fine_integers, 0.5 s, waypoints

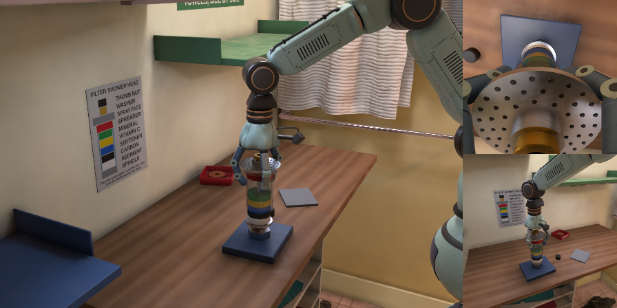R 431 264 167, 0 0 -100, 33 94 0, 58, tips 0 -41 146, 31 16 146, -32 17 146. Base. Camera 8 1182 599, 45 -83 -34, -88 -47 -1
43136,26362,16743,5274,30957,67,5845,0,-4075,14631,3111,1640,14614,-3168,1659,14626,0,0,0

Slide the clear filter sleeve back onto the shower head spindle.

43027,26344,15802,-675,31416,87,4314,0,-3172,14431,2306,1045,14415,-2271,960,14326,9,-2,-2
